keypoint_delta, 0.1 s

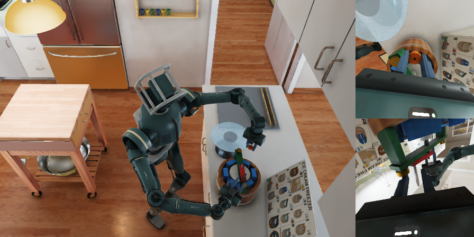R 323 1263 729, 66 -5 75, -75 -5 65, 30. L 413 1251 946, 0 100 0, 79 0 -62, 29. Base. Camera 1507, 0 73 68, 100 0 0

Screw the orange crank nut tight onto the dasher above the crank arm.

R500500500500501500500501500 L474484455494500510504500490 B500500500
